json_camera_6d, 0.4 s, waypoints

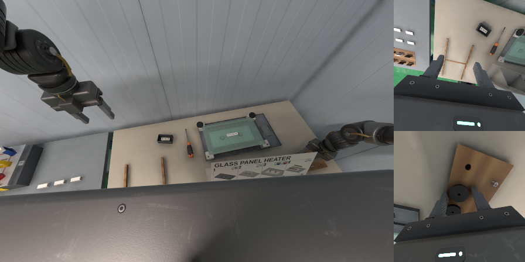R 634 141 753, 0 49 87, 67 64 -36, 56. L -324 -45 431, 0 50 87, 98 -19 11, 70. Base. Camera 1601, 0 -49 -87
{"right": {"position": [0.634, 0.141, 0.753], "rotation": [0.738, -0.587, 0.333, 0.675, 0.643, -0.362], "gripper": 0.056}, "left": {"position": [-0.324, -0.045, 0.431], "rotation": [-0.221, -0.846, 0.485, 0.975, -0.192, 0.111], "gripper": 0.070}, "base": [0.000, 0.000, 0.000]}

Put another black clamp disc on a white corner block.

{"right": {"position": [0.634, 0.140, 0.751], "rotation": [0.738, -0.587, 0.333, 0.674, 0.644, -0.362], "gripper": 0.031}, "left": {"position": [-0.324, -0.045, 0.431], "rotation": [-0.221, -0.846, 0.485, 0.975, -0.192, 0.111], "gripper": 0.070}, "base": [0.000, 0.000, 0.000]}
